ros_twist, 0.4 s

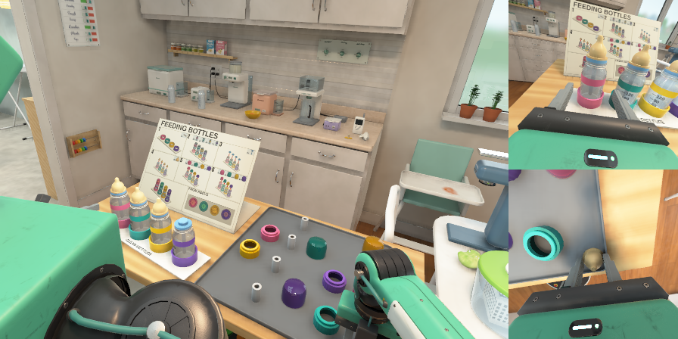R 310 -516 26, 0 -1 -100, -31 -95 1, 38. L 555 187 72, 91 -40 -9, -41 -91 -1, 76. Base. Camera -109 -344 585, 90 13 -42, 17 -98 6

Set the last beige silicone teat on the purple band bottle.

right_twist: {linear: {x: 0.000, y: 0.001, z: -0.002}, angular: {x: -0.01, y: 0.01, z: 0.00}}
right_gripper: {position: 0.035}
left_twist: {linear: {x: 0.000, y: 0.000, z: 0.000}, angular: {x: 0.00, y: 0.00, z: 0.00}}
left_gripper: {position: 0.076}
cmd_vel: {linear: {x: 0.000, y: 0.000}, angular: {z: 0.000}}
